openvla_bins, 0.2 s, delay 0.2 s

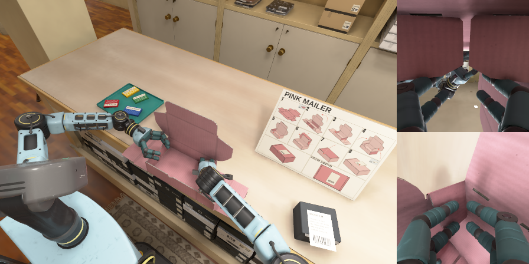R 27 150 876, -4 1 100, -13 99 -2, 10, tips 19 -13 131, 19 13 131, -19 13 131, -19 -13 131. L -148 73 878, 82 55 -16, 53 -63 57, 54, tips 18 35 130, 19 -35 130, -19 -30 130, -19 30 130. Base. Camera 1701, 2 -66 -75

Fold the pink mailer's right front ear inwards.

140 137 123 133 103 93 25 128 128 128 128 128 128 128 128 128 128 128 128 128 128 128 128 128 128 144 128 129 128 128 127 127 128 127 128 128 129 128 128 128 128
